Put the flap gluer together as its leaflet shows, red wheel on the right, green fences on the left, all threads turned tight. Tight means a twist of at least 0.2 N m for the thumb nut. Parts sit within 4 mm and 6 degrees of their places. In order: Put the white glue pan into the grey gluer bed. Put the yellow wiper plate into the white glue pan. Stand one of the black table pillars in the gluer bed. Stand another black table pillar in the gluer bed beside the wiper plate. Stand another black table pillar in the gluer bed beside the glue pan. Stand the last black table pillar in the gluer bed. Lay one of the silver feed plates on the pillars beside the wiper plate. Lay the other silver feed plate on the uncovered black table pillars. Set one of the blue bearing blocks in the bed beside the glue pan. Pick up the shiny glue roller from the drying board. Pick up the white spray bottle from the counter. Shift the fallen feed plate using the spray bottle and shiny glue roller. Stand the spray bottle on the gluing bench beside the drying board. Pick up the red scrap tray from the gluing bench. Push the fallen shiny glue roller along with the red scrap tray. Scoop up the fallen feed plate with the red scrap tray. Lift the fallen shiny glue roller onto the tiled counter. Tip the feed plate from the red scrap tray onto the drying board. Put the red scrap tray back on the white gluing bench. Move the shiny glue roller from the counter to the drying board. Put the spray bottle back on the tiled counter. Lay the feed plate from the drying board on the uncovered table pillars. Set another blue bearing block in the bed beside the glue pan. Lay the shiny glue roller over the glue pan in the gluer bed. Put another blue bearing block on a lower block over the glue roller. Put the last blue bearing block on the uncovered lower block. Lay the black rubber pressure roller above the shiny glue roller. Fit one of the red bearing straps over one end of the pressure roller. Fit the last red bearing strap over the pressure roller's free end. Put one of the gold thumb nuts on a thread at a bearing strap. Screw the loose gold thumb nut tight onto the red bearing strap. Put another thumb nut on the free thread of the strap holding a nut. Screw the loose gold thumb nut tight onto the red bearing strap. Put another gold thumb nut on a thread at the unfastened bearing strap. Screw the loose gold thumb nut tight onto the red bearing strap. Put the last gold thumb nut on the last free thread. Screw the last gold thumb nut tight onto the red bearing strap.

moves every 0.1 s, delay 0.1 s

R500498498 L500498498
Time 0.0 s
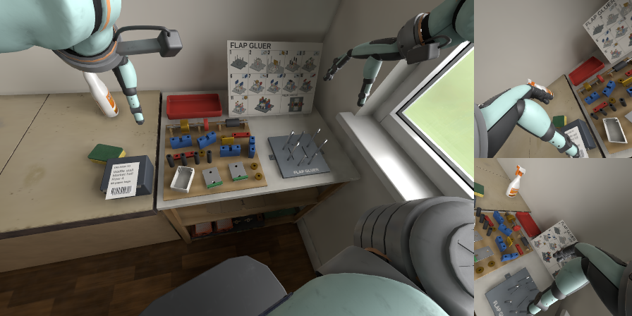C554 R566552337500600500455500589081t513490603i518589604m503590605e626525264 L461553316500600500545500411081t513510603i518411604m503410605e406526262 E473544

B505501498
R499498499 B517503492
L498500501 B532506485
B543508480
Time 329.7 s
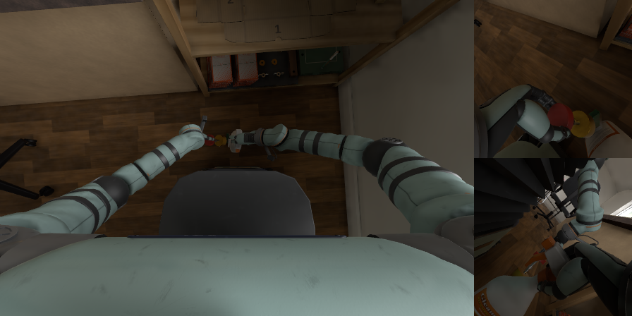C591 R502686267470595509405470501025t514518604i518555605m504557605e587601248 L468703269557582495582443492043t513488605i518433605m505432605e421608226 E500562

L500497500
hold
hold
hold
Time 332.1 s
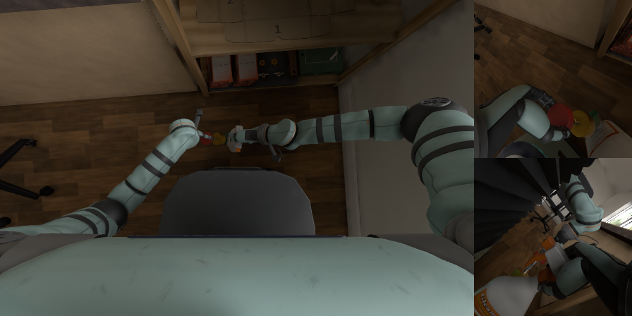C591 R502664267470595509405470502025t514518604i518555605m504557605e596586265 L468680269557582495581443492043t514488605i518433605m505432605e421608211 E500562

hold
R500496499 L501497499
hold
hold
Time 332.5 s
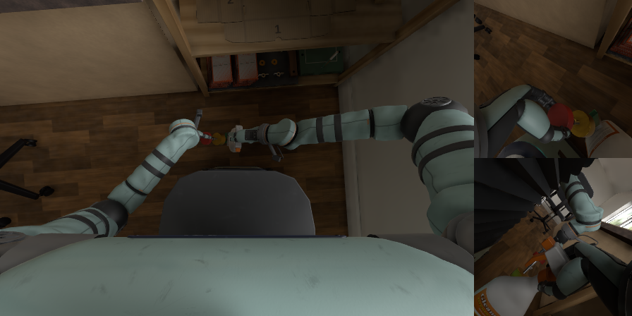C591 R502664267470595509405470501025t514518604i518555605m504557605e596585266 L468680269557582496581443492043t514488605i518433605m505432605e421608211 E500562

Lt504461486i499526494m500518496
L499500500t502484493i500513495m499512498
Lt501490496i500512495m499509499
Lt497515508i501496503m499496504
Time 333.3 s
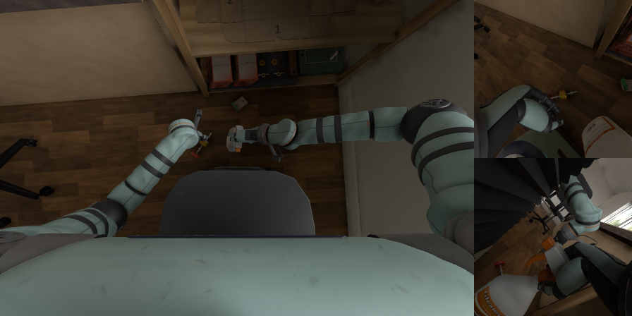C591 R502664267469595509405469501025t514518604i518555605m503557605e596586265 L468680269558581495581441492007t513469604i518448606m504450605e420608211 E500562

Lt500495500i500506500m500505500
Li500506500m500505500
Lt500497500i500506500m500505500
Lt501489496i500507497m500503498
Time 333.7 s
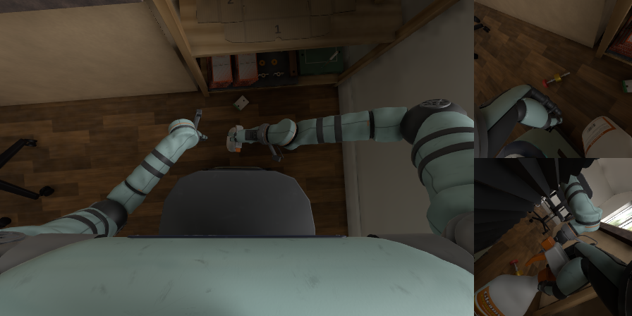C591 R502664267469595509405469501025t514518604i518555605m503557605e596586265 L468680269558581495581441492000t512464605i518454606m504456605e420608211 E500562

Lt503476489i499516492m500507496
Lt503479490i499513493
Lt503484493i499511495m500505498
Lt502495498i500505499m501502500
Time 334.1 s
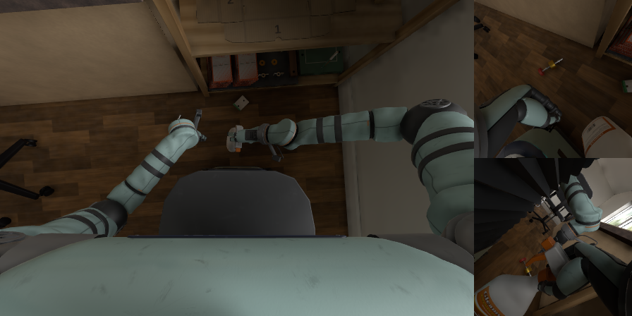C591 R502664267469595509405469501025t514518604i518555605m503557605e596586265 L468680269558581495581441492000t511460603i519457605m503458604e420608211 E500562

Lt501501500i499500500m501500500
hold
hold
Lm500501500
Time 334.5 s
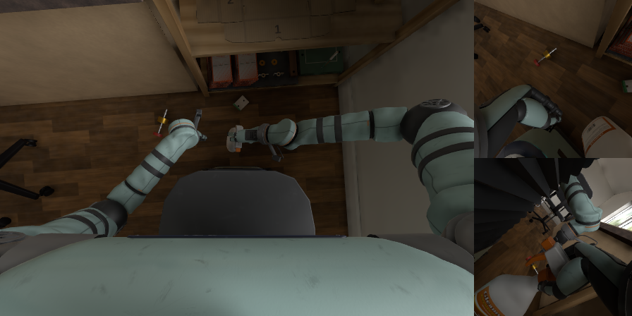C591 R502664267469595509405469501025t514518604i518555605m503557605e596586265 L468680269558581495581441492000t512462604i519456605m504457605e420608211 E500562

hold
hold
hold
Lt500498499
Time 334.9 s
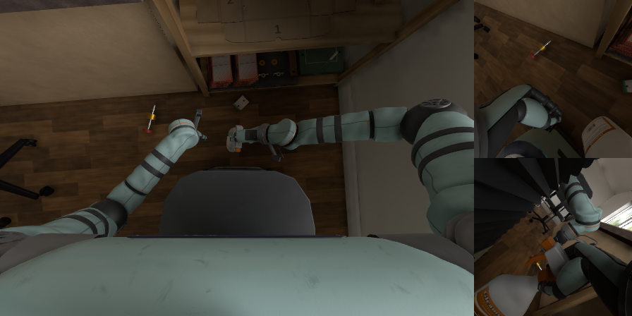C591 R502664267469595509405469501025t514518604i518555605m503557605e596586265 L468680269558581495581441492000t512462604i519456605m503457605e420608211 E500562

hold
hold
hold
hold
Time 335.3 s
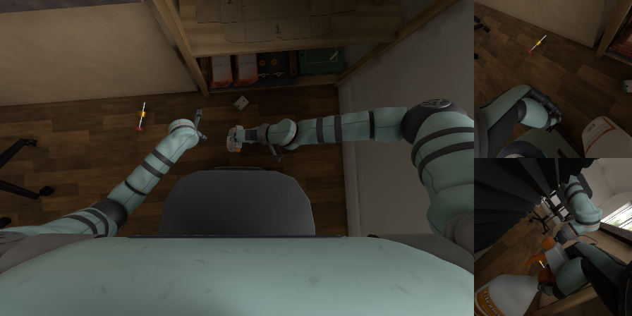C591 R502664267469595509405469501025t514518604i518555605m503557605e596586265 L468680269558581495581441492000t512462604i519456605m503457605e420608211 E500562

hold
hold
hold
hold
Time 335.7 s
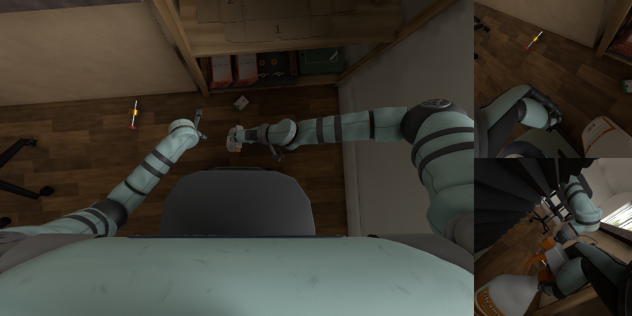C591 R502664267469595509405469501025t514518604i518555605m503557605e596586265 L468680269558581495581441492000t512462604i519456605m503457605e420608211 E500562

hold
Rt501535485m501487494
hold
hold
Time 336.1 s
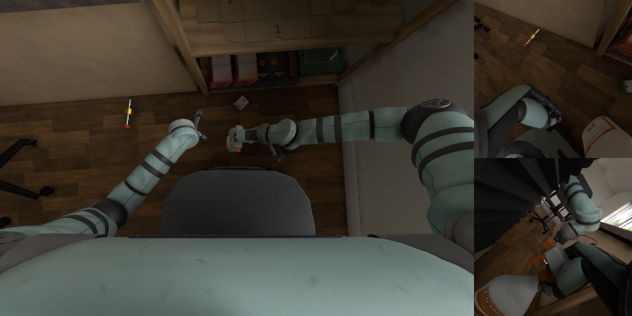C591 R502664267469595509405469501025t513518604i518555605m504557605e596586265 L468680269558581495581441492000t512462604i519456605m503457605e420608211 E500562

hold
hold
hold
hold
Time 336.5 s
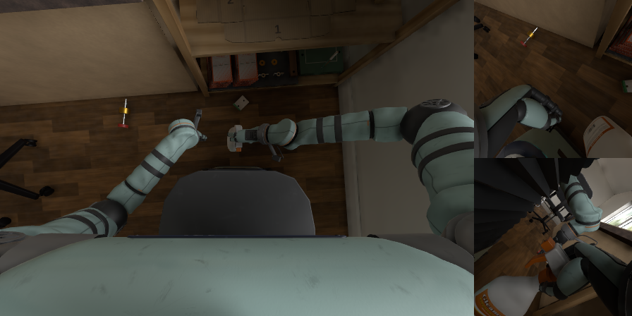C591 R502664267469595509405469501025t511519604i518555605m504558605e596586265 L468680269558581495581441492000t512462604i519456605m503457605e420608211 E500562

hold
hold
Rt505534485
hold
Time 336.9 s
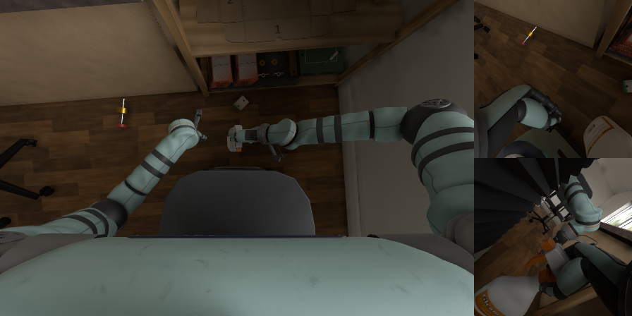C591 R502664267469595509405469501025t511519604i518555605m504558605e596586265 L468680269558581495581441492000t512462604i519456605m503457605e420608211 E500562

hold
hold
R500494500 L500497500
R500488501e500491499 L500491501501500500500e501494502
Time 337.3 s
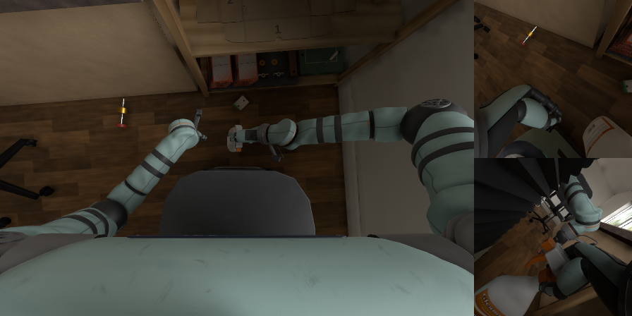C591 R502663267469595509405469501025t512519604i518555605m504558605e596586265 L468680269558581495581441492000t512462604i519456605m503457605e420608211 E500562

R500498499e500500500 L500499499500500500500e501500502
Rt505535485e499507499
hold
L500497501
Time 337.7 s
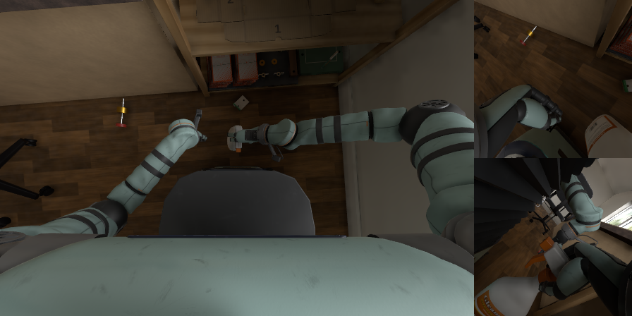C591 R502664267469595509405469502025t512519604i518555605m504558605e596586264 L468680269558581495581441492000t512462604i519456605m503457605e420608210 E500562

R501495499
R501493500 L500496500
R500487501501500500500e500490496 L500489502501500500500e501491502
R500480501e499482489 L500482502e502480503
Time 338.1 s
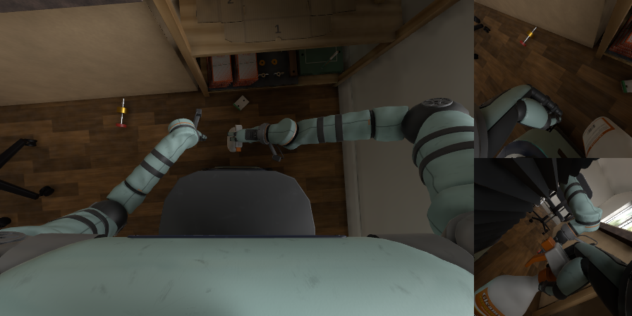C591 R502663267470595509405469501025t513519604i518555605m504558605e597586265 L468679269558581495581441492000t512462604i519456605m503457605e420609211 E500562

R500472501e498474486 L500475501501500500500e502473503
R500469499501500501500e498472489 L500472500e503473501
R500472499e497472491 L500474500e503474501
R501475499500500500500t506535485i498483494e496474491 L500477499500500500500e503475501
